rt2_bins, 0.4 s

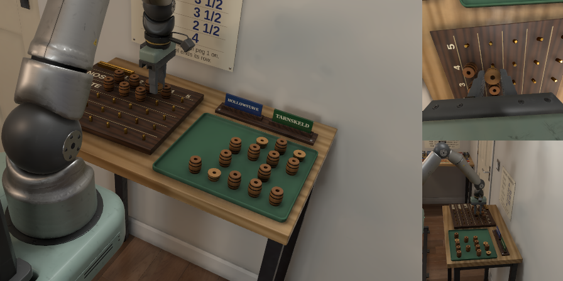R 527 92 942, 0 0 -100, -100 -5 0, 29. Base. Camera -352 -443 1526, 75 31 -59, 44 -89 9

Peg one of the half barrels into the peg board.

0 128 128 105 128 128 128 255 128 128 128
